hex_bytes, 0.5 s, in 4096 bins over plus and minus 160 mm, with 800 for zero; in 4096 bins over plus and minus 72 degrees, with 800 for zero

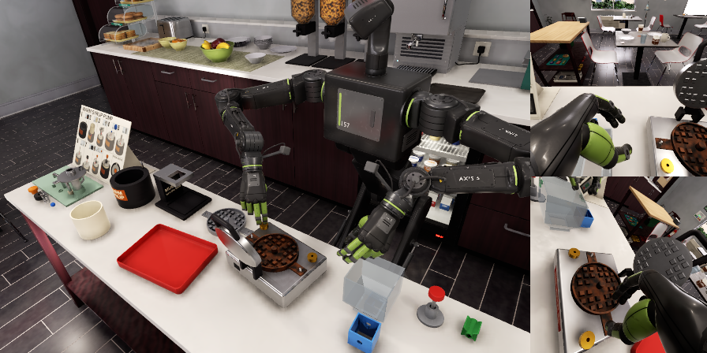R -65 673 823, 0 100 -1, 2 -1 -100, 34, tips 15 22 125, 24 71 126, 6 71 126, -10 40 66, -21 39 60. L 150 630 626, -55 80 24, 38 -2 92, 35, tips 15 -22 124, 24 -71 126, 6 -72 126, -10 -40 66, -22 -39 60. Base. Camera 1626, -4 54 84, 100 8 0

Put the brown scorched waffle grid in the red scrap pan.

80384C7B37FE805991A4C80080080080080080080080080080080080080080080077E7C774A7CF90A850A3B800800800800800800800800800800800800800800800800800800
